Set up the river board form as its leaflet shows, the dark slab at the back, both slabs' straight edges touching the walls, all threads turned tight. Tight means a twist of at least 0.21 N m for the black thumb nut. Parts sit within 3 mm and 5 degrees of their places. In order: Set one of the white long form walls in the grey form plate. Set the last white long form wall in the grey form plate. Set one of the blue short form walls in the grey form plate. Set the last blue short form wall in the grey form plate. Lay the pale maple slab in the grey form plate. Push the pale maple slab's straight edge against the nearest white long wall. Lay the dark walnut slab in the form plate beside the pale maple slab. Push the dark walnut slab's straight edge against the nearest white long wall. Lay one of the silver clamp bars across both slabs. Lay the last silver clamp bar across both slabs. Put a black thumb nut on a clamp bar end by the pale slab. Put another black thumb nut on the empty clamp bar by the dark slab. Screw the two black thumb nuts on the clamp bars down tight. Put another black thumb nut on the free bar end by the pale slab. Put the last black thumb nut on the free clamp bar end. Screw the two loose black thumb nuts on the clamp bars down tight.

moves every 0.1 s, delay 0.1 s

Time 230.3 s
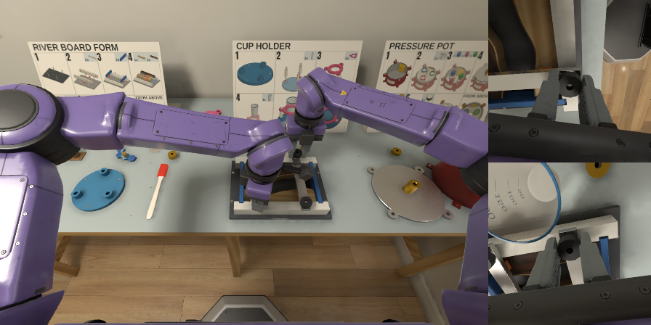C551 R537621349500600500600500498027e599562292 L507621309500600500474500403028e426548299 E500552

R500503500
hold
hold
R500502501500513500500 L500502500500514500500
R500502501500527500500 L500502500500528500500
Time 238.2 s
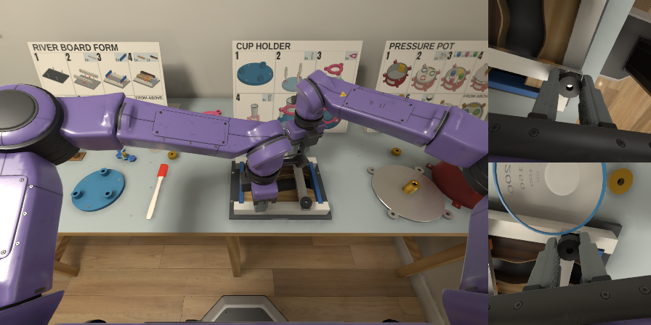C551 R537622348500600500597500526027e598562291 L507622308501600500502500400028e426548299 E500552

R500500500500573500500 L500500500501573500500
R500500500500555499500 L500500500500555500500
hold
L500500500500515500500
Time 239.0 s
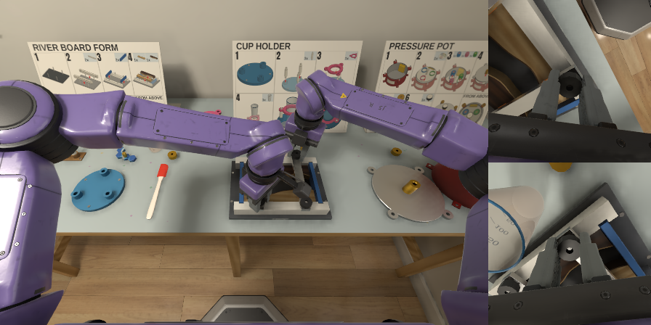C551 R537622348500600500587500451027e599564292 L507622308500600499432500427028e426547299 E500552

R500500500500500499512 L500500500500500500512
hold
hold
hold
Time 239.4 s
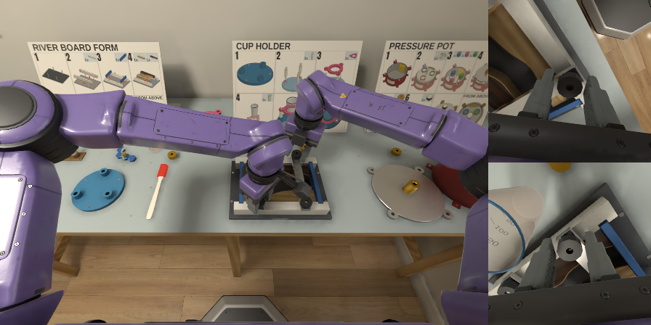C551 R537622348500600500587500451039e599564292 L507622308500600499432500427040e426547298 E500552

R500499500500496500500e501505500 L500500500500497500500
R500499500500478500500e500501500 L500500500500479500500
R500500500500457501500 L500500500500457500500
R500500500500439500500 L500500500500439500500
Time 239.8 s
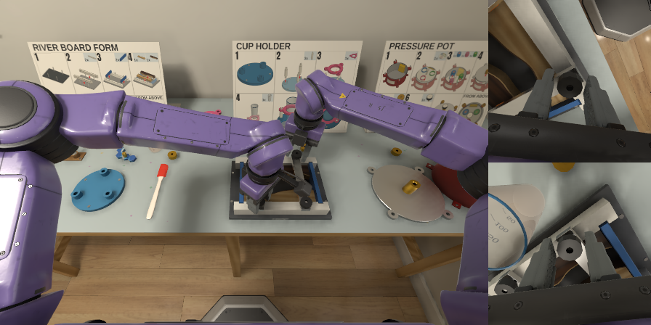C551 R537622348500600500591500459039e599564292 L507622308500600499438500422040e426547299 E500552

R500500500500429500500 L500499500500429500500
R500500500500425500500 L500499500500425500500
R500500500500424500500 L500500500501424500500
R500500500500424500500 L499500500501423500500
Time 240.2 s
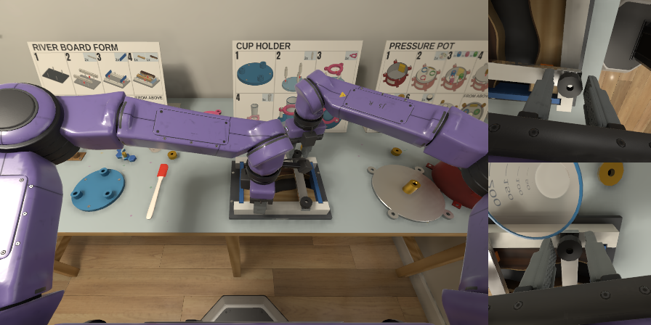C551 R537622349500600500596500527039e599562292 L507622308500600499503499400040e426548299 E500552

R500500500500427500500 L499500500501427500500
R500499500499445500500 L499500500500445500500
R500500500499466500500 L500500500
L500500500500485500500
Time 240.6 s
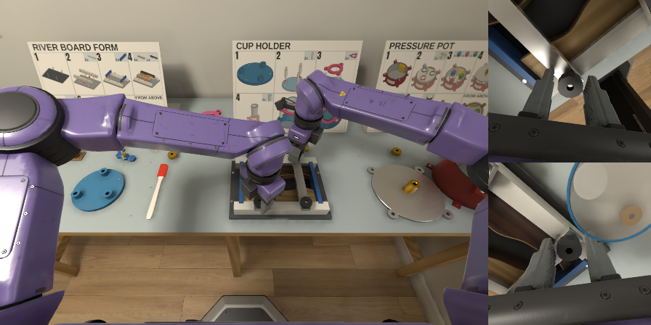C551 R537622349501600500556500583039e598559291 L507622308500600500567500425040e425549299 E500552

R500500500500495500461 L501500500500494500461
hold
hold
hold
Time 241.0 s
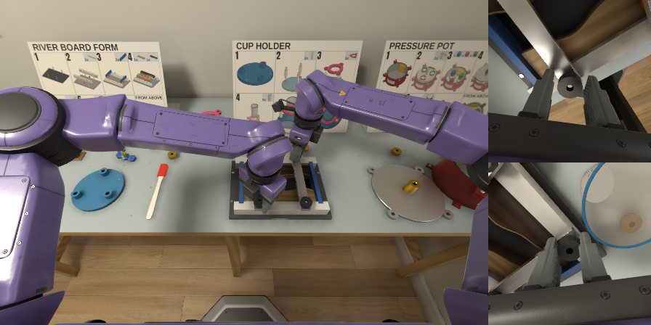C551 R537622348500600499549500587027e598559291 L507622309500600500573500431040e425550299 E500552

hold
hold
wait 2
R500499500500503500500 L499500500500504500500
R500499500501521500500 L499500500500522500500
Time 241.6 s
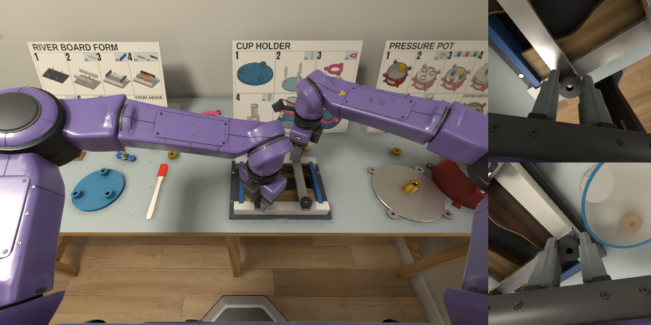C551 R537622348500600499550500587027e598559291 L507622308500600500573500432027e426550299 E500552

R500499500501543500500e503508500 L499500500500544500500
R500499500501561500500 L499500500500562500500
R500499500501571500500 L500500500500571500500
R500500500501575500500 L500500500500575500500
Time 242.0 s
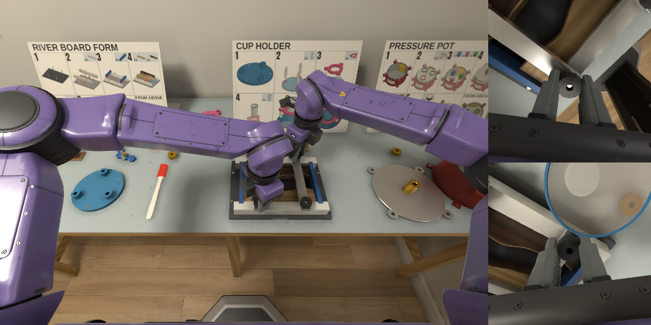C552 R537622348500600499580500560027e598560291 L507622308500600500540500408027e425549299 E500552

R500500500501576500500 L500500500500576500500
R500500500501577500500 L499500500500577500500
R500500500500573499500 L499500500500573500500
R500500500500555499500 L499500500500555500500
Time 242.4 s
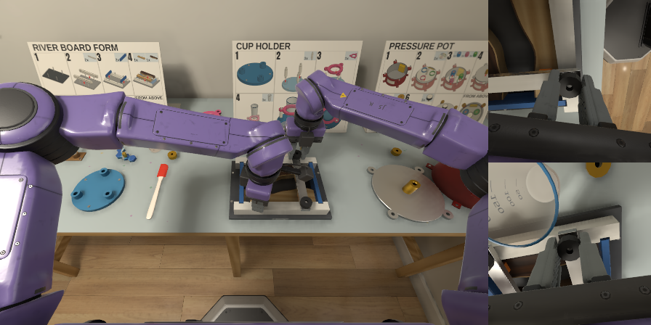C551 R537622348499600500599500487027e599563291 L507622308500600500464500407027e426548299 E500552

R500499500500534499500 L499500500500534500500
hold
hold
hold
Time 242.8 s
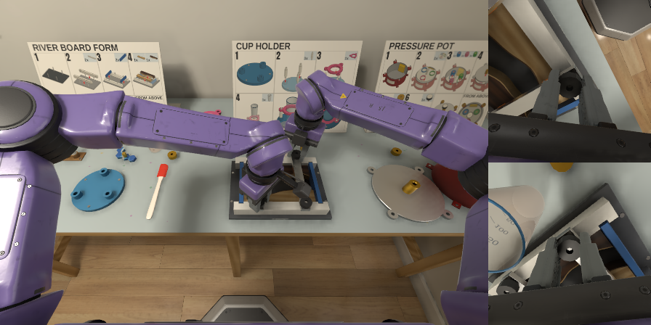C551 R537622348499600500588500452027e599565292 L507622308500600500432500427027e426547298 E500552

hold
hold
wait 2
R500499500500500499512 L500500500500499500512
hold
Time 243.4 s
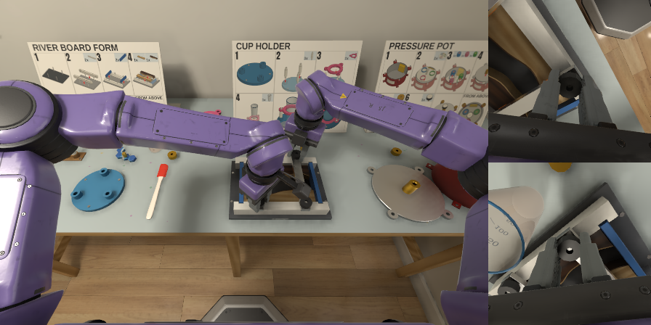C551 R537622348499600500587500450027e599565292 L507622308500600499431500428027e426547298 E500552

R500500500 L500500500
hold
R500500500500488500500 L500500500500488500500
R500500500500467500500 L500500500500468500500
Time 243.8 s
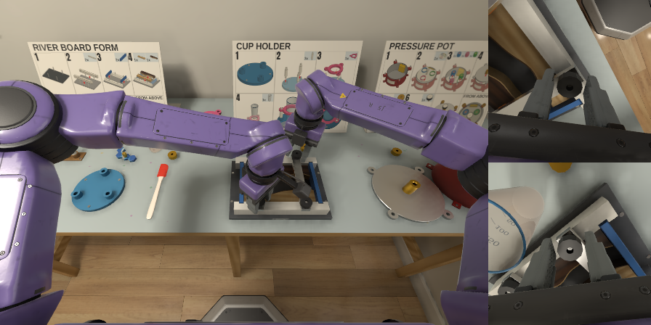C551 R537622349500600500587500450039e599564292 L507622308500600499431500427039e426547298 E500552

R500500500500446500500 L500500500500447500500
R500500500500433500500 L500500500500433500500
R500500500500427500500 L500499500500427500500
R500500500500425500500e499493499 L500499500500424500500
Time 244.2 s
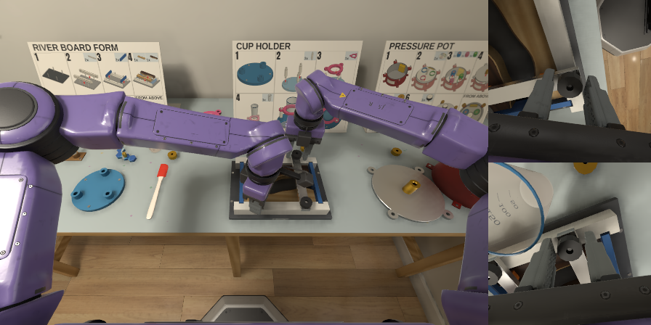C551 R537622349500600500599500489039e599563292 L507622308500600500466500406039e426548299 E500552

R500500499500424500500 L500500500500424500500
R500500499500423500500 L500500500500423500500
R500499500499435500500 L500500500500435500500
R500499500499456500500 L500500500500456500500
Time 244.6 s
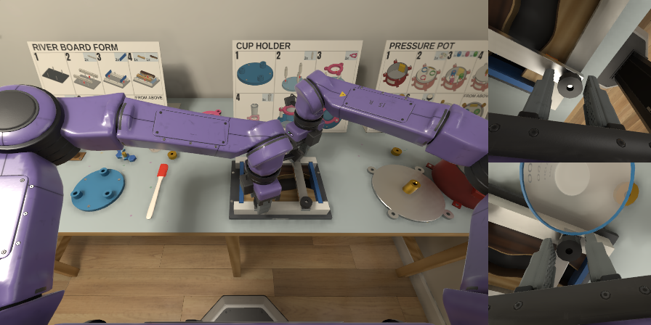C551 R537622348500600500579500562039e598560291 L507622309500600500541500409039e425549299 E500552

hold
hold
R500500500500497500461 L500500500500497500461
hold
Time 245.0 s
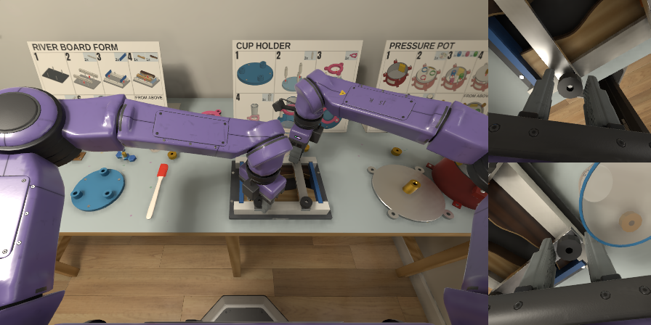C551 R537622348501600499550500586039e598559291 L507622309500600500572500431039e425550299 E500552

hold
hold
R500500500500512500500 L499500500501511500500
R500500500500532500500 L500500500501532500500
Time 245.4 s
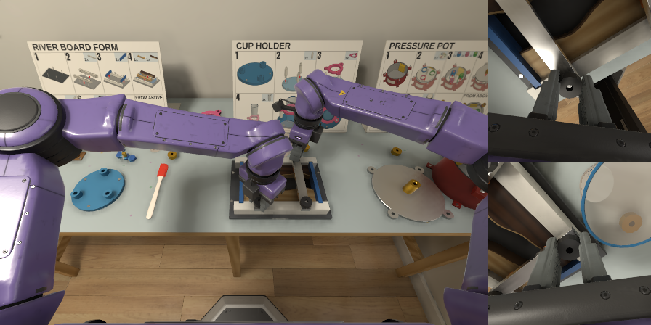C551 R537622348501600499550500587027e598559291 L507622309501600500572499431027e425550300 E500552

R500500500501553500500 L500500500501553500500
R500500500501567500500e504511500 L500500500501567500500
R500500501501573500500 L499500500501574500500
R500500501501576500500 L499500500501576500500
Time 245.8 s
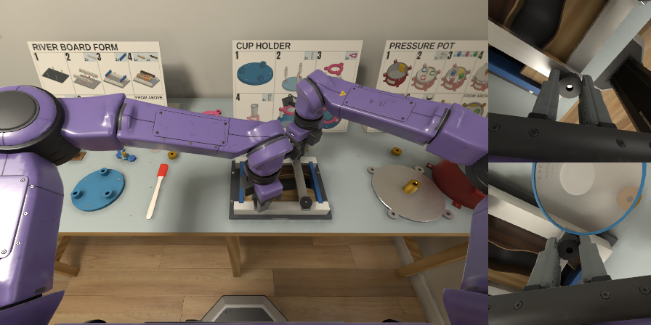C551 R537622348500600499585500553027e598560291 L507622308501600500531499405027e425549299 E500552

R500500501501576500500 L499500500501577500500
R500500501501577500500 L499500500500577500500
R500500501501565500500 L499500500500565500500
R500500501501544499500 L499500500500544500500
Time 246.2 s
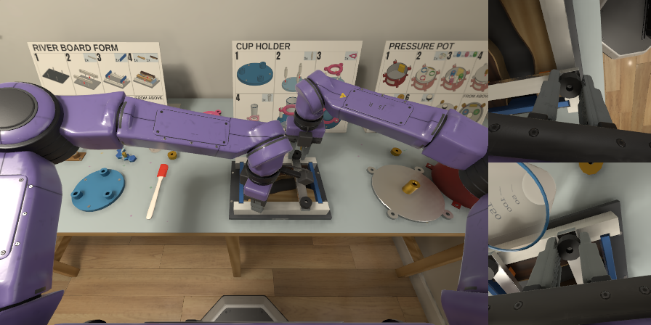C551 R537622348500600499598500478027e599564292 L507622308500600499455500411027e426548299 E500552

hold
R500500501500510499500
hold
hold
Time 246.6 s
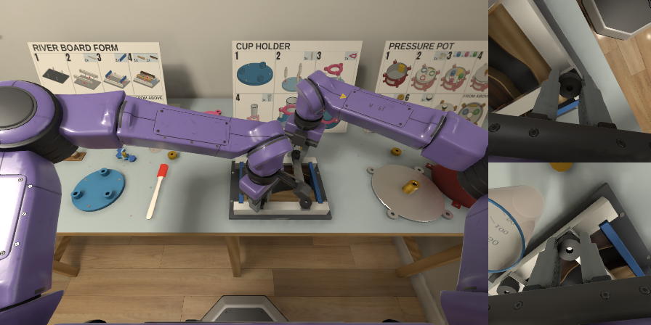C551 R537622348499600500587500451027e599565292 L507622308500600499432500427027e426547299 E500552

hold
hold
R500500501500499499512 L500500500500500500512
hold
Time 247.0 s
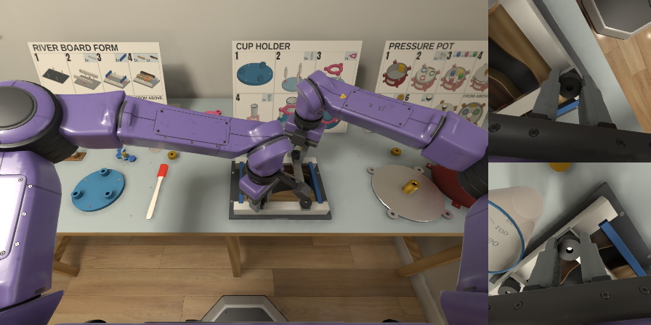C551 R537622349499600499587500450027e599565292 L507622308500600499431500427027e426547299 E500552

hold
hold
R500500499500488500500 L500500500500488500500
R500500499500467500500 L500499500500467500500
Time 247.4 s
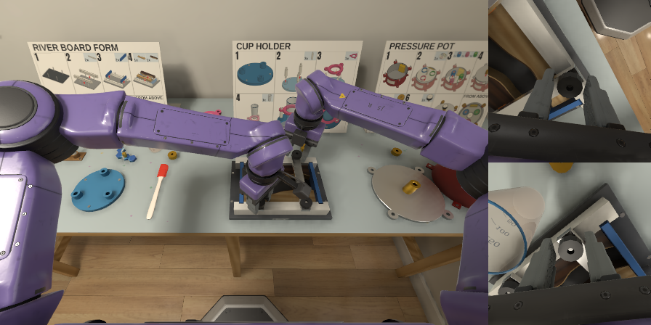C552 R537622349500600499587500451039e599565292 L507622308500600499431500427039e426547298 E500552

R500500499500447500500 L500500500500447500500
R500500500500433500500 L500500500500433500500
R500500500500427500500 L500500500501427500500
R500500500500424501500 L500500500501424500500
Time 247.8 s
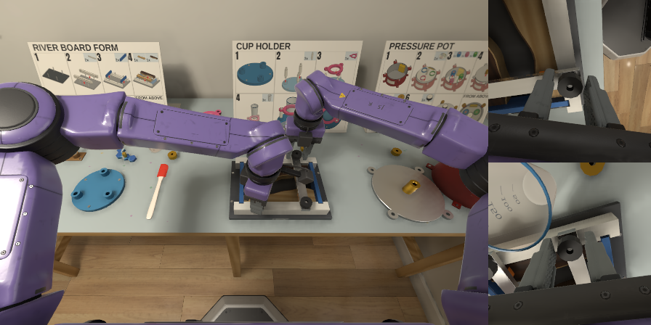C551 R537622348500600500599500489039e598563292 L507622308500600499466499406039e426548299 E500552

R500499500500424501500 L500500500501424500500
R500499500500423500500e499494499 L500500500500423500500
R500499500500435500500 L499500500500435500500
R500500500500456500500 L499500500500456500500
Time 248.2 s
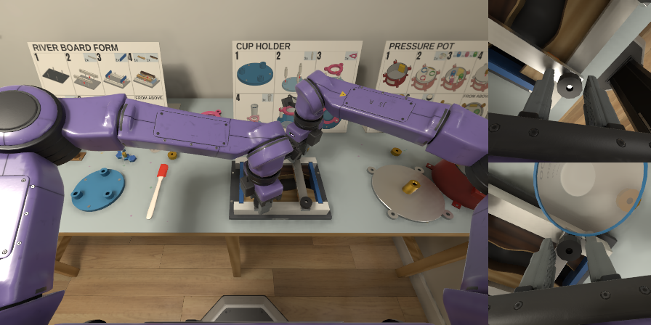C551 R537622349500600500572500569039e598560291 L507622308500600500550500413039e426549299 E500552

hold
hold
R500500500500497500461 L500499500500497500461
hold
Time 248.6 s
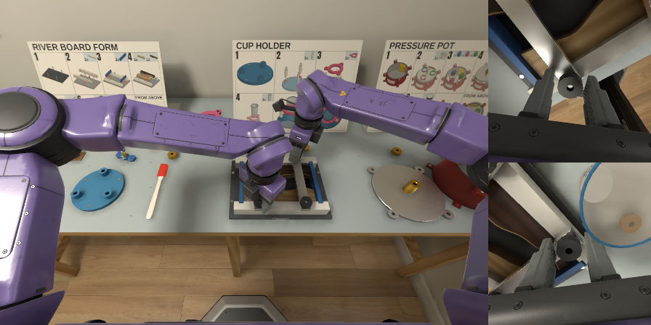C551 R537622349500600500550500587033e598559291 L507622308500600500572500431039e425549299 E500552

hold
hold
R500500500500512500500 L500500501500511500500
R500500500500532500500 L500500500500532500500
R500500500500553500500 L500500500500553500500
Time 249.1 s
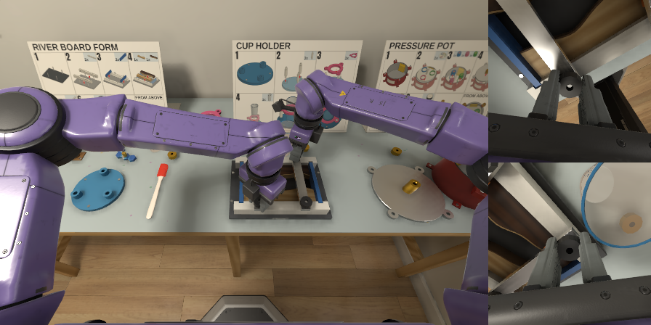C551 R537622349500600500551500586027e598559291 L507622308500600500572500430027e425550300 E500552

R500500500500567500500 L500500500500568500500
R500500500500573500500 L500500500500574500500
R500500500500576500500 L500500500500576500500
R500500500500576500500 L500500500500576500500
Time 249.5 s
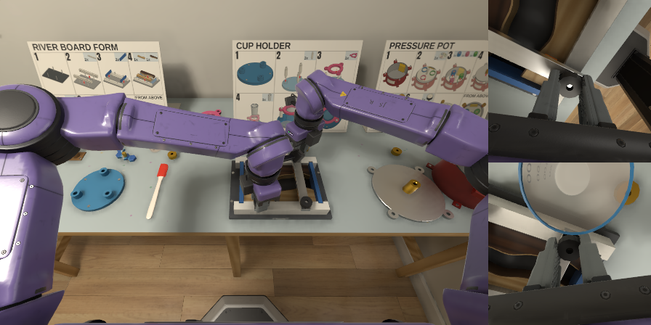C551 R537622348500600500590500544027e598561291 L507622308500600500521500402027e426548299 E500552

R500500500500577500500e502512501 L500500500500576500500
R500500500500565500500 L500500500500565500500
R500500500500544500500 L500500500500544500500
R500500500500524500500 L500500500500524500500
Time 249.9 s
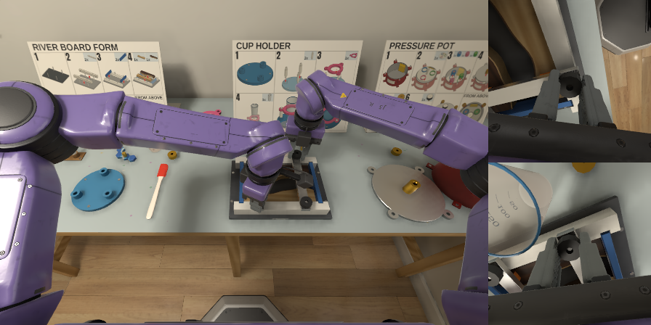C552 R537622348500600500595500470027e599564291 L507622308500600500448500415027e426547299 E500552

hold
hold
hold
hold
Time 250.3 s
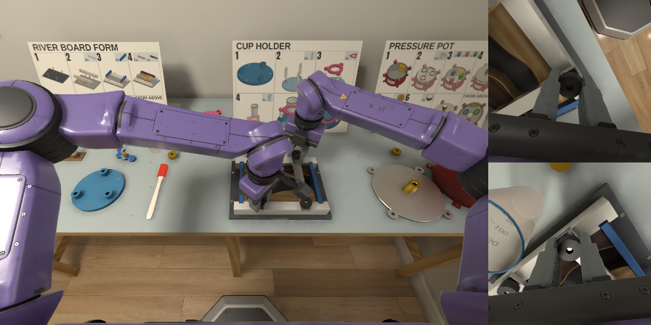C551 R537622348500600500587500451027e599565292 L507622308500600500431500427027e426547298 E500552

hold
R500500500500500500512 L500500500500500500512
hold
hold
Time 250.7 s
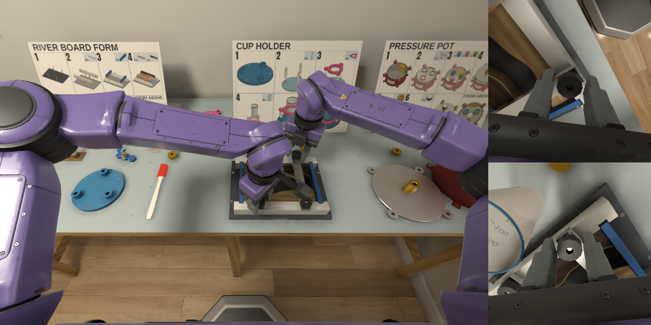C551 R537622348500600500587500450039e599565292 L507622308500600500431500427039e426547298 E500552

hold
R500500500500488500500 L500500500500488500500
R500500500500467500500 L500500500500467500500
R500500500500446500500 L500500500500447500500
R500499500500433500500 L500499500500433500500
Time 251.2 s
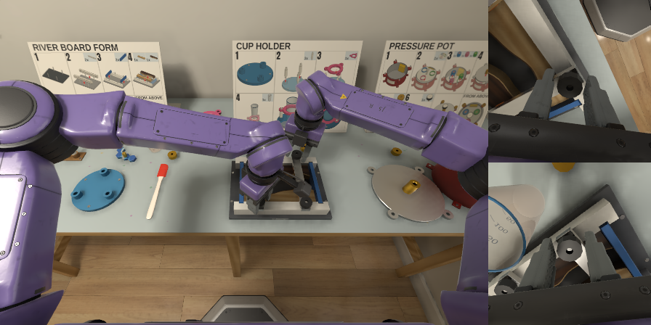C551 R537622348500600500591500458039e599565292 L507622308500600500438500422039e426547299 E500552

R500499500500427500500 L500499500500427500500
R500499500500425500500 L500499500500424500500
R500500500500424500500 L500500500500424500500
R500500500500423500500 L500500500500423500500
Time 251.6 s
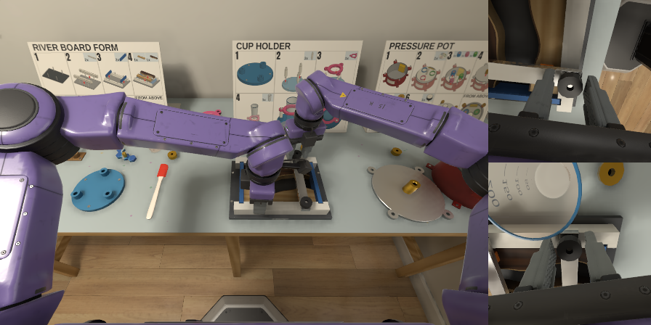C551 R537622348500600500596500527039e599562291 L507622309500600500503500400039e426548299 E500552

R500500500500435500500 L500500499500435500500
R500499500500456500500 L500500499500456500500
hold
R500499500500490500500 L500500500
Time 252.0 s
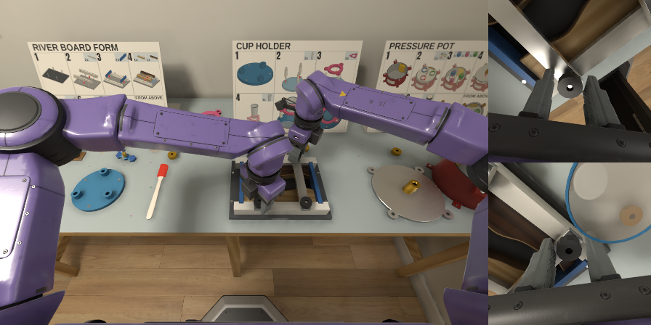C552 R537622349500600500556500583039e598559291 L507622308500600500567500426039e426550299 E500552

R500500500500497500461 L500500500500497500461
hold
hold
hold
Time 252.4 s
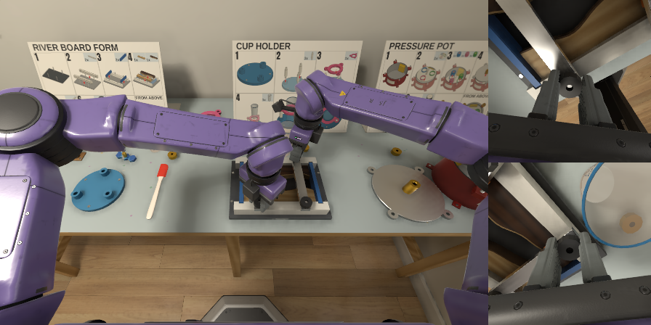C551 R537622348500600499549500587027e598559291 L507622308500600500573500431027e425550300 E500552

R500500500500512500500 L500500500500512500500
R500500500500532500500e501507501 L500500500500532500500
R500500500500553500500 L500500500500553500500
R500500500500567500500 L500500500500567500500
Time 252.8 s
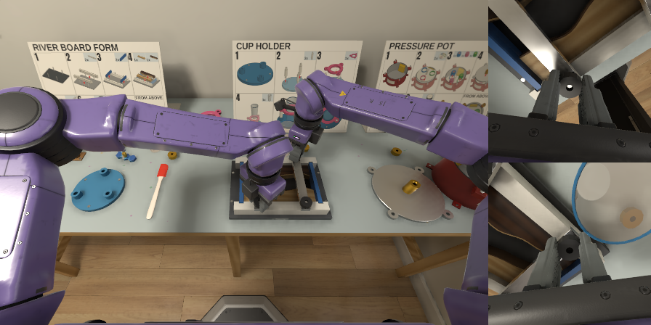C551 R537622348500600499562500578027e598559291 L507622308500600500561500421027e426550299 E500552

R500500500500573500500 L500500500500573500500
R500500500500576500500 L500500500500576500500
R500500501500576500500 L500500500500576500500
R500500501500577499500 L500500500500577500500
